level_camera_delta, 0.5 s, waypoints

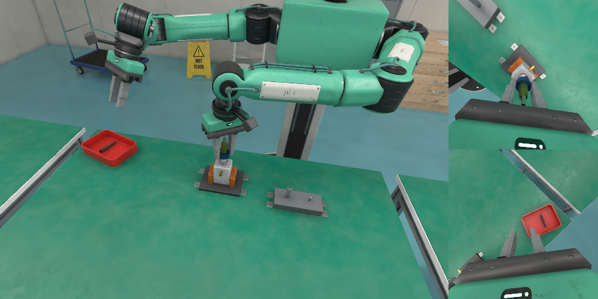R -280 371 653, -30 91 -29, -71 -1 71, 30. L 19 464 558, 0 100 0, -91 0 -42, 31. Camera 580, 3 63 77, 100 -4 0

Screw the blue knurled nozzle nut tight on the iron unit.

R500500500 L500500500499619501493
